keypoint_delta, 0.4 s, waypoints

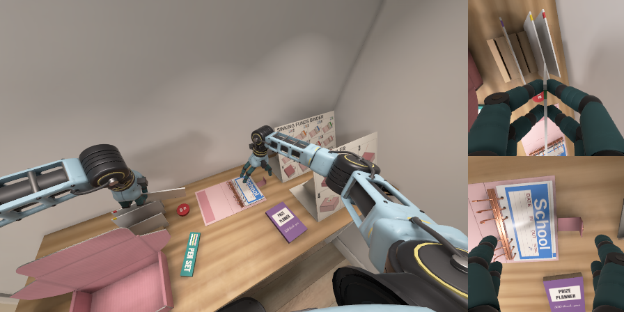R 106 573 488, -2 100 -3, 94 3 34, 112, tips 19 -66 131, 19 67 131, -19 67 131, -19 -67 131. L -310 435 285, -22 93 30, -19 -34 92, 0, tips 19 6 131, 19 -8 130, -19 -7 131, -19 7 130. Base. Camera 1483, 0 68 73, 100 0 0

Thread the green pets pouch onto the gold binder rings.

R496493480486492495501500421t500500500i500499500m500499501r500501500 L574499475484465552473472555t500488494i500517490m500518490r500483490 B500500500
